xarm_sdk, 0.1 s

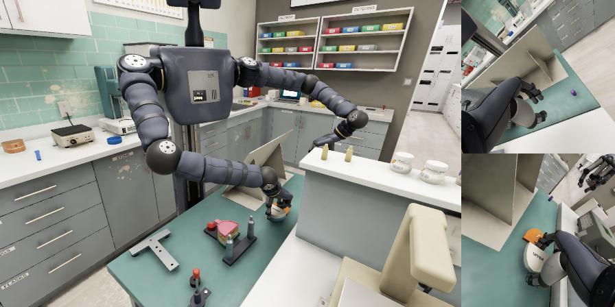R 400 138 38, 0 0 -100, -24 97 0, 65, tips 15 7 124, 23 87 125, 6 87 125, -10 40 66, -21 39 59. L 361 440 171, 0 -1 -100, 90 44 0, 23, tips 15 -28 124, 24 -66 126, 6 -66 125, -10 -40 66, -21 -39 59. Base. Camera 867 -377 566, -77 51 -39, 55 84 1
right.set_servo_cartesian([400.2, 138.2, 38.2, 179.8, 0.0, -166.3])
right.set_gripper_position(578)
right.move_thumb(15.0, 6.8, 124.2)
right.move_index(23.4, 87.0, 125.0)
right.move_middle(6.2, 87.3, 125.2)
right.move_ring(-9.9, 40.1, 66.4)
right.move_little(-21.2, 39.5, 59.2)
left.set_servo_cartesian([360.7, 439.6, 170.7, -180.0, 0.4, 115.9])
left.set_gripper_position(206)
left.move_thumb(15.3, -27.8, 124.1)
left.move_index(23.6, -66.3, 125.8)
left.move_middle(6.1, -65.8, 125.2)
left.move_ring(-9.9, -40.4, 66.1)
left.move_little(-21.1, -39.2, 59.4)
base.move(0.0, 0.0, 0.0)

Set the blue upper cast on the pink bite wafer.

right.set_servo_cartesian([400.5, 138.3, 33.2, 179.8, 0.1, -166.3])
right.move_thumb(14.9, 7.6, 124.2)
right.move_index(23.3, 87.2, 125.0)
right.move_middle(6.2, 87.1, 125.2)
right.move_ring(-9.9, 40.2, 66.7)
right.move_little(-21.6, 39.5, 58.5)
left.set_servo_cartesian([360.6, 439.8, 170.7, -180.0, 0.4, 115.9])
left.set_gripper_position(205)
left.move_thumb(15.4, -27.6, 124.1)
left.move_middle(6.1, -66.0, 125.2)
left.move_ring(-10.0, -40.6, 66.0)
left.move_little(-21.4, -39.1, 58.9)
